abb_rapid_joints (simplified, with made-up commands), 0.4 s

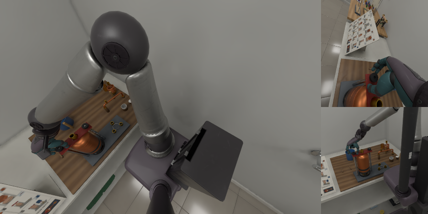R joints 14 16 52 115 6 22 -31, 403 288 1025, -1 -1 -100, 52 85 -1, 40, tips 15 19 124, 24 74 125, 6 75 125, -10 40 66, -21 39 59. Torso joints 678. Base. Camera -20 100 1548, 30 -42 -86, -81 -58 0
MoveAbsJ [13.9,16.0,51.9,115.0,6.1,21.7,-30.5], v10, fine, tool0;
g_MoveTo 40.4;
Set_thumb [15.4,19.0,124.1];
Set_index [23.9,74.3,125.1];
Set_middle [6.1,74.5,125.2];
Set_ring [-9.9,40.1,65.8];
Set_little [-21.5,39.2,59.2];
Set_torso [678.4];
Set_base [0.0,0.0,0.0];

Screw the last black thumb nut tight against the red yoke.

MoveAbsJ [20.2,43.7,68.2,94.6,-4.3,58.3,-78.2], v300, fine, tool0;
g_MoveTo 40.5;
Set_thumb [15.4,18.6,124.1];
Set_index [23.9,74.8,125.2];
Set_middle [6.1,75.0,124.8];
Set_ring [-9.9,40.2,65.4];
Set_little [-21.2,39.2,59.5];
Set_base [0.1,-0.1,0.0];
